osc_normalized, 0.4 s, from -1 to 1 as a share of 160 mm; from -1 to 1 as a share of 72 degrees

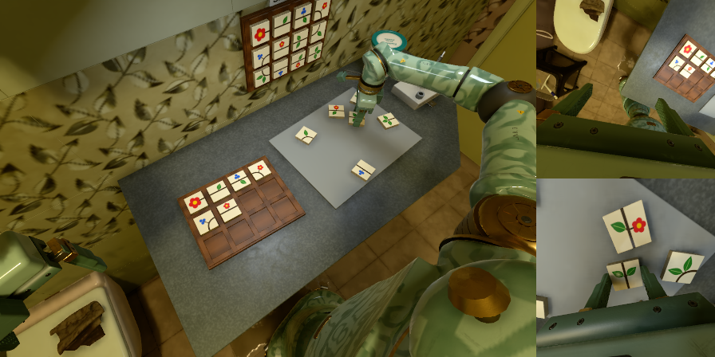R 431 -567 27, 0 -1 -100, 52 -86 1, 51. L 464 238 320, 0 0 -100, 0 -100 0, 110. Base. Camera 244 69 682, 33 -35 -88, -74 -67 -1

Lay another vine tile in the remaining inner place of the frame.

[0.000, 0.005, 0.079, 0.000, 0.000, 0.000, 0.13, 0.000, 0.000, 0.000, 0.000, 0.000, 0.000, -1.00, 0.000, 0.000, 0.000]
